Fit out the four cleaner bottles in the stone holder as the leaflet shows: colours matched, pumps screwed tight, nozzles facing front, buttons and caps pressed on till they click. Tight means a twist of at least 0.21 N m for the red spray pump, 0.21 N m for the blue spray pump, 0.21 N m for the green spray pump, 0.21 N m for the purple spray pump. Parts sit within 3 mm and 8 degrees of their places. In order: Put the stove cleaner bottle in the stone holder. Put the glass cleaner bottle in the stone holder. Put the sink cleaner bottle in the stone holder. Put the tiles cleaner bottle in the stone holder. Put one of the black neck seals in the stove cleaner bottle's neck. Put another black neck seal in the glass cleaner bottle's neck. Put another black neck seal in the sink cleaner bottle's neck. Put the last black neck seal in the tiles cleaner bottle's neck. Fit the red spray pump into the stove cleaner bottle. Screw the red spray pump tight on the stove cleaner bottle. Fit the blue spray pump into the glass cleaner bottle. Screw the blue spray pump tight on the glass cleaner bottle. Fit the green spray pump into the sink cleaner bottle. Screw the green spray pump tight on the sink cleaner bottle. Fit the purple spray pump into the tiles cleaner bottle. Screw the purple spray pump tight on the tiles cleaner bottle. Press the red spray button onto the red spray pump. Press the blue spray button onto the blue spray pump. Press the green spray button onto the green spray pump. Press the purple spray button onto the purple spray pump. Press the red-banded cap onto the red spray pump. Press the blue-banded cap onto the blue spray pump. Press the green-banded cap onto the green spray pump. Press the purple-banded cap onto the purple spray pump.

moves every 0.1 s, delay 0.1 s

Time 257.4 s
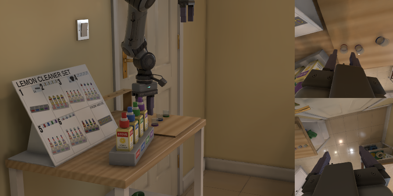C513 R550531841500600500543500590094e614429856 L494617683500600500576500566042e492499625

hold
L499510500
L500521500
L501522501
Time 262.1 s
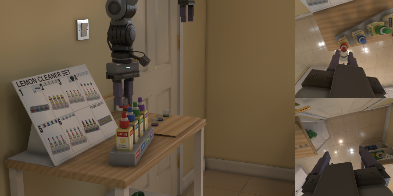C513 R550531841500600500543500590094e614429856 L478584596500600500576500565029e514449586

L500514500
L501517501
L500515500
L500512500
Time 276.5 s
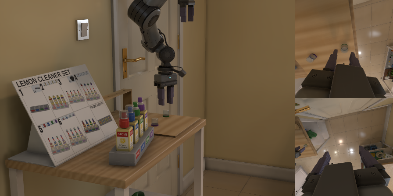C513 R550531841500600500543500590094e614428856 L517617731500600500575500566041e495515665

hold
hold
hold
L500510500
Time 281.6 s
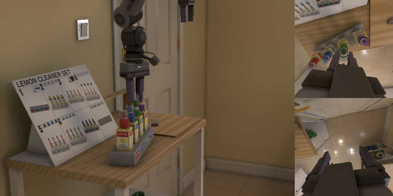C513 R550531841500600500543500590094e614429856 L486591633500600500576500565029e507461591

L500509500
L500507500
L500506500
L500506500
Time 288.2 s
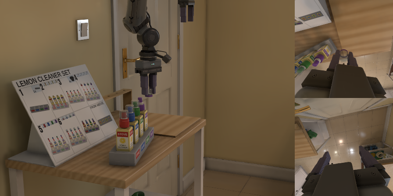C513 R550531841500600500543500590094e614429856 L497589672500600500576500565028e493480608

L488477459
L488482460
L489489464
L493500475
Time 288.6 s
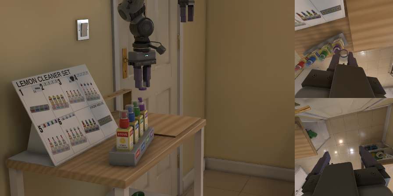C513 R550532841500600500543500590094e614429856 L491581655500600500576500565028e501467596

L496508486
L499507494
hold
hold
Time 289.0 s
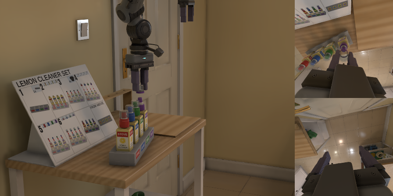C513 R550531841500600500543500590094e614429856 L490584651500600500576500565028e502466595

hold
L500507501
L500514501
L500517500
L500515499
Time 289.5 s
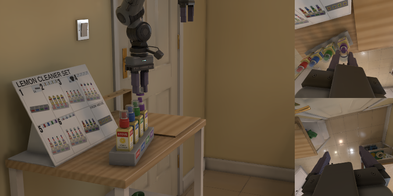C513 R550531841500600500543500590094e614429856 L490589651500600500576500565028e501469596

L500512500
L499509501
L500507500
L501506500
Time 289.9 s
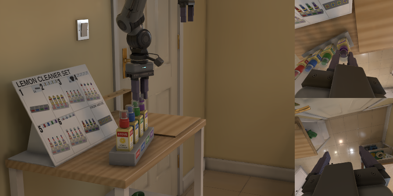C513 R550531841500600500543500590094e614429856 L490593651500600500576500565028e500471597

L500506500
L500506500
hold
hold
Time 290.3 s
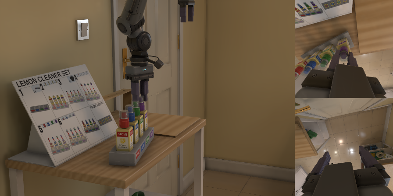C513 R550532841500600500543500590094e614429856 L490594651500600500576500565028e500472598

L501503500
L501501500500500500512
hold
L500501500
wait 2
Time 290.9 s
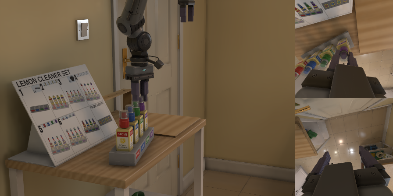C513 R550531841500600500543500590094e614429856 L490594651500600500576500565037e500472598

hold
hold
hold
L500489500
L500478500
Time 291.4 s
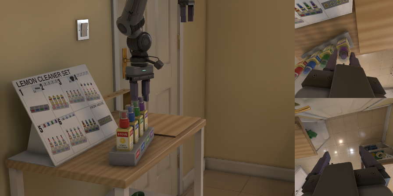C513 R550531841500600500543500590094e614429856 L490593651500600500576500565040e501471597

L499467498500499500500
L500460497500496500500
L498459493500492500500
L498463489500487499540
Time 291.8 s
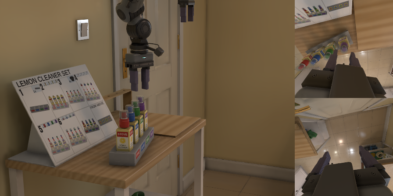C513 R550531841500600500543500590094e614429856 L490576650500600500572500570040e505461592

L498473487500484499540
L498483486500484500540
L497490486500483500540
L497495486500483500540
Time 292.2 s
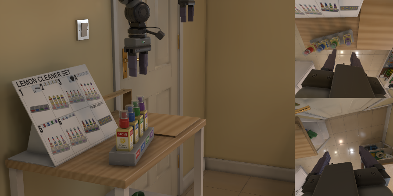C513 R550531841500600500543500590094e614429856 L488567644500600500552500585069e510453588

L497499486500485500500
L498502488500486500500
L498506492500490500500
L499509494500494500500
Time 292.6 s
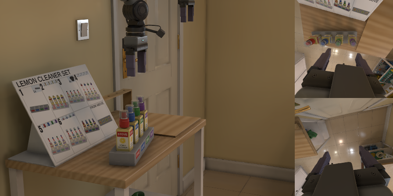C513 R550531841500600500543500590094e614429856 L487568639500600500534500594080e512451587

L500507497
hold
hold
hold
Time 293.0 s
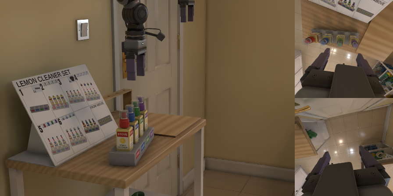C513 R550531841500600500543500590094e614429856 L487570638500600500532500595094e512451587

hold
hold
hold
hold
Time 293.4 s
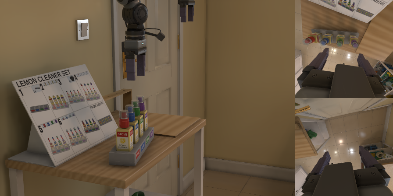C513 R550531841500600500543500590094e614429856 L487570638500600500532500595094e512451587

hold
hold
hold
hold
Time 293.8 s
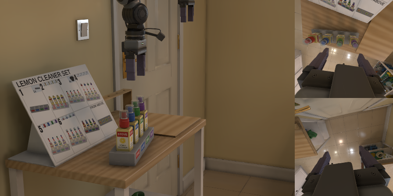C513 R550531841500600500543500590094e614429856 L487570638500600500532500595094e512451587

done
